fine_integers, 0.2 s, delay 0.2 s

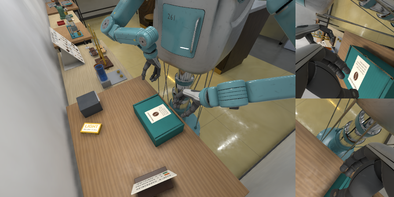R 264 -70 172, 49 -14 -86, -83 22 -51, 40, tips 15 19 124, 21 74 126, 4 74 125. L 328 188 177, 39 -23 -89, 43 90 -4, 34, tips 15 -22 124, 22 -71 126, 4 -71 126. Base. Camera 635 351 631, -43 -51 -74, -71 70 -7
26398,-7025,17176,-16755,21893,-6059,3998,1483,1929,12399,2095,7433,12554,410,7422,12540,32796,18789,17685,5860,26270,-2002,3387,1501,-2235,12438,2156,-7123,12565,407,-7121,12559,0,0,0

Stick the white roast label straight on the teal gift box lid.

26402,-7012,17140,-16756,21894,-6063,3986,1496,1914,12401,2091,7440,12551,413,7431,12536,33123,21835,19852,5866,26274,-2005,3368,1497,-2249,12454,2092,-7114,12594,410,-7127,12555,-17,-15,0
